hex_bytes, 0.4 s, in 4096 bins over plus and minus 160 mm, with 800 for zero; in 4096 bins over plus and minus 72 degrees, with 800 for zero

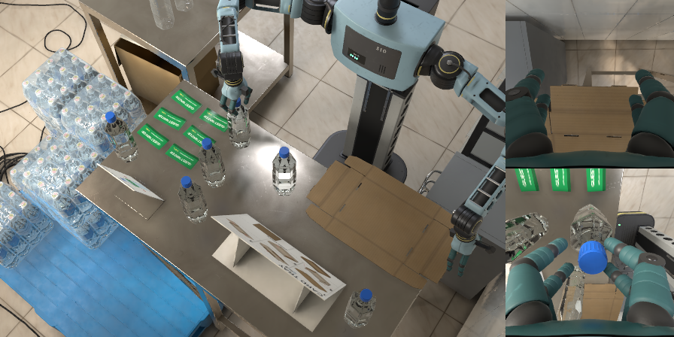R -133 1587 1094, 0 100 0, 60 0 80, 43, tips 18 -34 132, 19 25 131, -19 25 131, -19 -30 131. L 590 1756 602, 21 97 -15, -61 1 -79, 110, tips 19 63 131, 19 -63 131, -19 -63 131, -19 63 131. Base. Camera 1840, -4 88 47, 100 5 0

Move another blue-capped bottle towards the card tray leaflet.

7AA7F751E8008008009D980E85B7F68007B87ED8007BE7ED8008837EF7FD7FC7FB800800800047800800800800800800800800800800800800800800800
